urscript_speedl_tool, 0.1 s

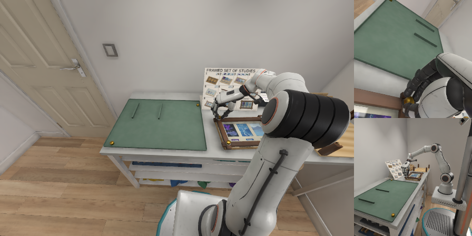R 278 530 547, 0 100 -1, -95 1 30, 11, tips 22 49 177, 34 81 178, 9 83 178, -15 61 80, -31 59 72. Base. Camera 609, 0 71 70, 100 0 0

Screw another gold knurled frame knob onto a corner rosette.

speedl(in_tool([0.001, -0.001, 0.010, 0.00, 0.00, 0.00]), a=5)
rq_move(255)
set_thumb([0.000, 0.000, 0.000])
set_index([0.000, 0.000, 0.000])
set_middle([0.000, 0.000, 0.000])
set_ring([0.000, 0.000, 0.000])
set_little([0.000, 0.000, 0.000])
set_base([0.000, 0.000, 0.00])
